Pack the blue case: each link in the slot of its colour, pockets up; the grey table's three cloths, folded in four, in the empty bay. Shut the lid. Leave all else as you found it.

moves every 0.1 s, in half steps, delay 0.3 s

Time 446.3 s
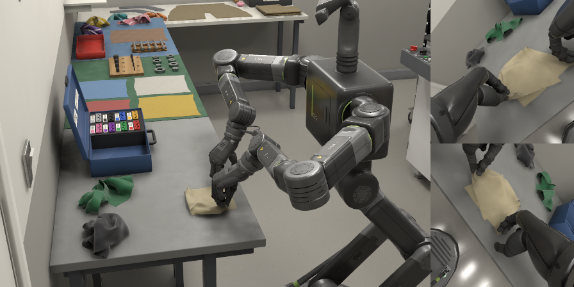C526 R506734666514599509418517446026t515526625i523567626m506568626r490541566l479539559e508664752 L502727620494600500600506497000t514461626i524453625m506451626r490457556l478458551e551670544

L470460495
L470464497
L468466495
L466468494e494476504
L462474492
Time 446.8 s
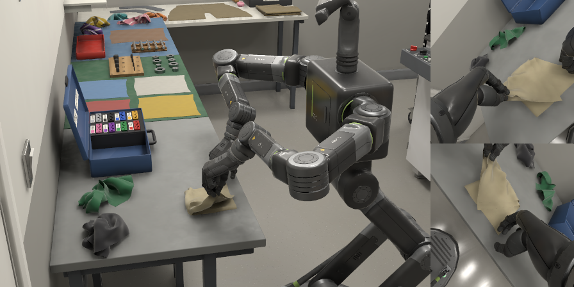C526 R506734666514599509418517446027t515526625i524567625m506568626r490541566l479539559e508664752 L495717618495600500600505494000t514461625i524453625m506451626r490457556l478458551e551663543

Ri500502501 L460480492
L456486490
L456490490
L456490490
L454492492
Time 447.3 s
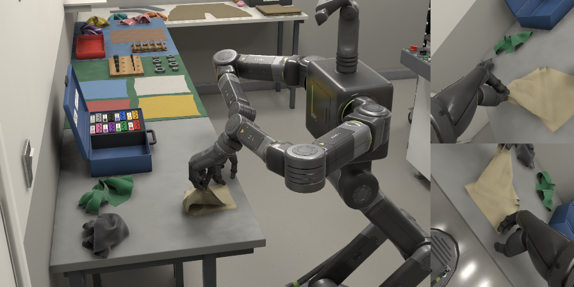C526 R506734666514599509418517446027t515526625i524567625m506568626r490541566l479539559e508664752 L486711617495600500600505494000t513461625i524453625m506451626r490457556l478458551e549658544

L454494490
L456498490
L458504490e487498513
L458510492
L460514490
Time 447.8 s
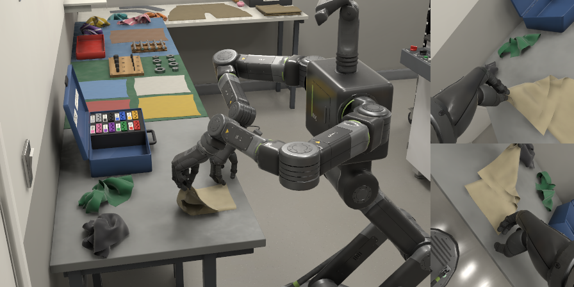C526 R506734666514599509418517446027t515526625i524567625m506568626r490541566l479539559e508664752 L474710614495600500600505494000t513461625i524453625m506451626r490457556l478458551e547658547

L460520490
L460522490
Ri500502500 L460522490
L462522492
L464524492
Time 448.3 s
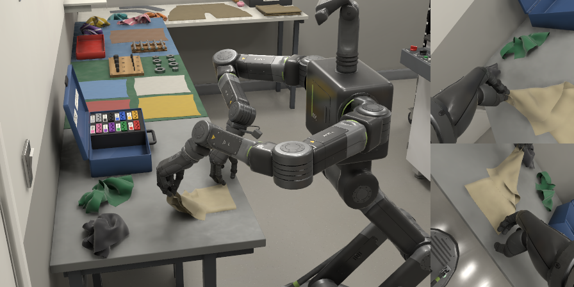C526 R506734666514599509418517446027t515526625i524567626m506568626r490541566l479539559e508664752 L463714611495600500600505494000t513460625i524453625m506451626r490457556l478458551e543659550

L466528492
L470534493
L474536493e487514517
L478538493
L478538493
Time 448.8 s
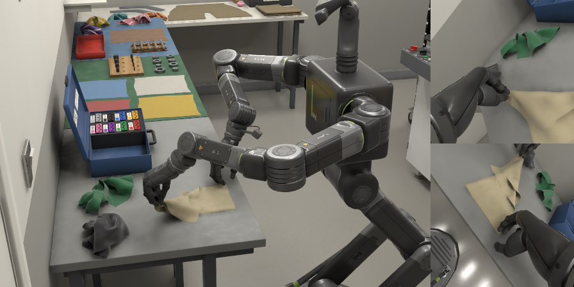C526 R506734666514599509418517446027t515526625i524568625m506568626r490541566l479539559e508664752 L453721609495600500600505494000t513460625i524453625m506451626r490457556l478458551e539663555

Ri500502501 L482534495
L488524497
L494510498
hold
L502498500
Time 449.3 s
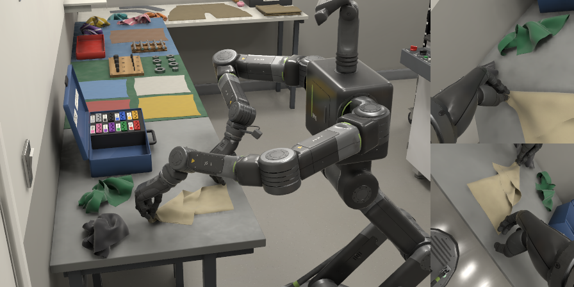C526 R506734666514599509418517446027t515526625i524567625m506568626r490541566l479539559e508664752 L447731607495600500600505494000t513460625i524453625m506451626r490457556l478458551e537668559

hold
Ri500501500
R502498500
R502486500 L502498500500504500500
R502472496 L502496500500508500500
R503466482498504506500 L502496498500512500500
R505472468496508510500i500499500 L502496498500514502500
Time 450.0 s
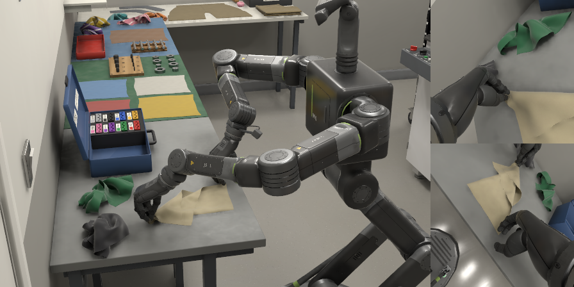C526 R506733666514599509418517446027t515526625i524568626m506568626r490541566l479539559e508664752 L447732607495600500600505494000t513460625i524453625m506451626r490457556l478458551e537669559

R506480454493510514500 L502496498500516500500
R506486446491512516500 L502496500500518500500
R509490444491514516500e477512431 L500496500500518500500
R508492446493514516500e477508429 L502496500500516500500
R507492444493512516500 L502496500500516500500
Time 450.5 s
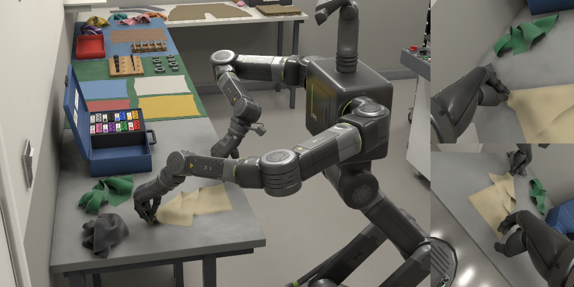C526 R507727659508600505414509450027t515526625i524568626m506568626r490541566l479539559e505663747 L447731607495600501598505482000t513460625i524453625m506451626r490457556l478458551e537669558

R507494444493510514500 L502496500500518500500
R505500444496508510500 L502496500500518500500
R505508444498504506500 L502496500500516502500
R505510442 L502496500500516502500
R507512442e499510438 L502496500500516500500e500498500
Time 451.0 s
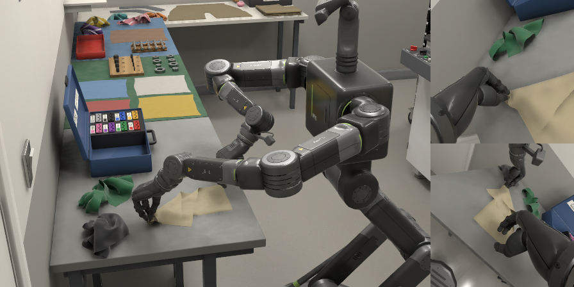C526 R508726645495600498409495459027t515526625i524567626m506568626r490541566l479539559e501666729 L447731607495600501594505467000t513460625i524453625m506451626r490457556l478458551e538669558

R504516448e500510446 L502496502500514500500
R504522456e502514454 L502496502500510500500
R503528472 L502496502500506500500
R502532490 L502496502500504500500
R502522500
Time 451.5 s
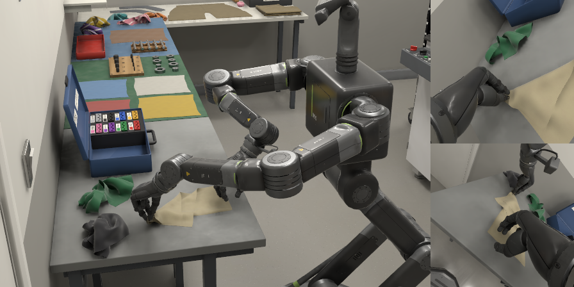C526 R509730630494600498408494460027t515526625i524567626m506568626r490541566l479539559e500670713 L447731607495600502589505455000t513460625i524453625m506451626r490457556l478458551e538669558

hold
hold
hold
hold
Rt501500500
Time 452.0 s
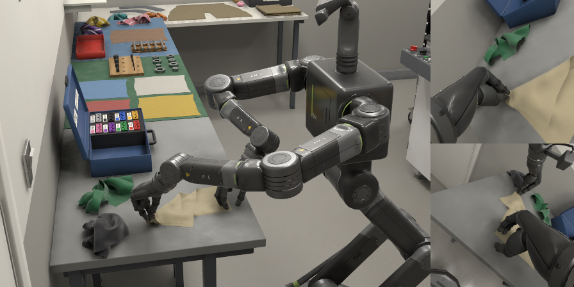C526 R509734627494600498408493460026t515526624i524567626m506568626r490541566l479539559e501673709 L447730607495600502588505453000t513460625i524453625m507451627r490457556l478458551e538670558

hold
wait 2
R498504502t501503500i500495500m500495500
R496504502t501505500i500494500m500494500
R496504502i500494500m500494500
R494504502i500494500m500494500
